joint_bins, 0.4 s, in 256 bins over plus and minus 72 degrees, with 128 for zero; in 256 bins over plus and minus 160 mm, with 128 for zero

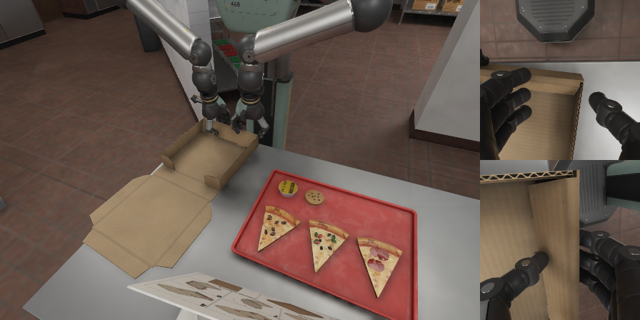R joints 93 11 -122 103 -57 9 7, 385 -25 917, -22 3 -98, -97 10 22, 24, tips 0 -21 144, 23 21 146, 0 20 146, -23 20 146. L joints 91 32 -111 110 -68 8 71, 406 115 960, -23 -10 -97, 10 99 -12, 62, tips 0 41 145, 23 -38 146, 0 -39 146, -23 -39 146. Torso joints 852. Base. Camera 1130 417 1526, -67 -32 -67, -41 91 -3

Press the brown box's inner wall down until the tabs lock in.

128 123 130 122 126 127 133 10 128 131 126 128 125 127 128 127 128 128 126 128 132 128 126 136 126 110 132 126 128 128 128 128 128 128 128 128 128 128 128 128 128 128 128 128
